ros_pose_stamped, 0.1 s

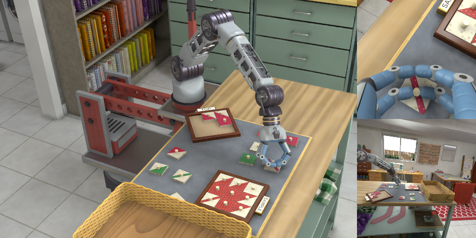R 926 -458 30, 28 -42 -86, -83 -55 0, 0, tips 18 -8 131, 18 5 131, -18 13 130, -18 -13 130. Base. Camera 1345 -1745 1154, -44 70 -56, 87 50 -6
pose: {position: {x: 0.9257, y: -0.4578, z: 0.0297}, orientation: {x: 0.851, y: -0.455, z: 0.231, w: 0.124}}
gripper: {position: 0.0000}
thumb: {thumb_x: 0.0184, thumb_y: -0.0081, thumb_z: 0.1309}
index: {index_x: 0.0184, index_y: 0.0052, index_z: 0.1309}
middle: {middle_x: -0.0184, middle_y: 0.0126, middle_z: 0.1303}
ring: {ring_x: -0.0184, ring_y: -0.0127, ring_z: 0.1303}
base: {forward: 0.0000, left: 0.0000, turn_left: 0.000}

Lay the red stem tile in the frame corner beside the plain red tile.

pose: {position: {x: 0.9236, y: -0.4569, z: 0.0457}, orientation: {x: 0.851, y: -0.455, z: 0.231, w: 0.124}}
gripper: {position: 0.0003}
thumb: {thumb_x: 0.0184, thumb_y: -0.0051, thumb_z: 0.1295}
index: {index_x: 0.0184, index_y: 0.0009, index_z: 0.1287}
middle: {middle_x: -0.0184, middle_y: 0.0080, middle_z: 0.1286}
ring: {ring_x: -0.0184, ring_y: -0.0080, ring_z: 0.1286}
base: {forward: -0.0001, left: 0.0002, turn_left: 0.000}
